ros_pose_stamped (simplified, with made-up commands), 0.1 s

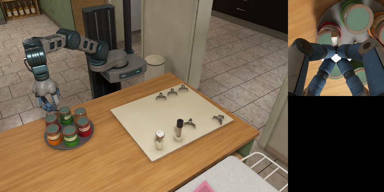R 405 -538 146, 0 2 -100, 92 40 1, 12, tips 0 -15 156, 15 0 156, 0 16 156, -15 0 156. Base. Camera 1382 -676 847, -67 46 -58, 56 83 0
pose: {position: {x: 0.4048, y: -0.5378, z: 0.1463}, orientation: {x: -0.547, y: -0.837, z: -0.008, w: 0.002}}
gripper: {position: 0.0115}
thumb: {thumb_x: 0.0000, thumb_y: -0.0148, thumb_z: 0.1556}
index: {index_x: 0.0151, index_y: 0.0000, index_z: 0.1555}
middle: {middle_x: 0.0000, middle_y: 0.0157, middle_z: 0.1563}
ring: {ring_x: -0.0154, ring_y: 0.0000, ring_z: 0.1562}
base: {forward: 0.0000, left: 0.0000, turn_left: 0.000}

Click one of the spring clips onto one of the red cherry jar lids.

pose: {position: {x: 0.4021, y: -0.5532, z: 0.1361}, orientation: {x: -0.548, y: -0.837, z: -0.002, w: -0.001}}
gripper: {position: 0.0000}
thumb: {thumb_x: 0.0000, thumb_y: 0.0020, thumb_z: 0.1456}
index: {index_x: -0.0110, index_y: 0.0000, index_z: 0.1382}
middle: {middle_x: 0.0000, middle_y: -0.0133, middle_z: 0.1363}
ring: {ring_x: 0.0117, ring_y: 0.0000, ring_z: 0.1379}
base: {forward: 0.0001, left: 0.0000, turn_left: 0.000}
